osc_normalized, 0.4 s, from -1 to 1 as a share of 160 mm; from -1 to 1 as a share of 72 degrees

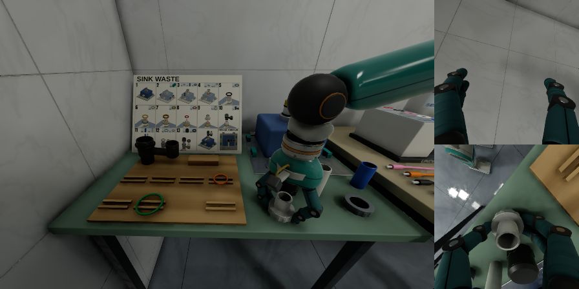R 314 -271 4, 0 -2 -100, 96 28 0, 47, tips 0 -32 145, 12 32 146, -12 32 147. L 357 34 901, 91 40 -10, 0 -22 -97, 126, tips 0 75 145, 12 -74 147, -12 -74 147. Base. Head -27 29. Camera 186 -42 283, 78 -40 -48, -46 -89 0

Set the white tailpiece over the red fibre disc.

[0.016, -0.032, 0.190, 0.003, 0.005, 0.037, 0.50, 0.000, 0.000, 0.000, 0.000, 0.000, 0.000, 0.000, 0.000, 0.000, 0.000, 0.000, 0.000, 0.000, 0.000, 0.000, -1.00, 0.000, 0.000, 0.000, 0.000, 0.000, 0.000, 0.000, 0.000, 0.000, 0.000, 0.000, 0.000, 0.000, 0.000]
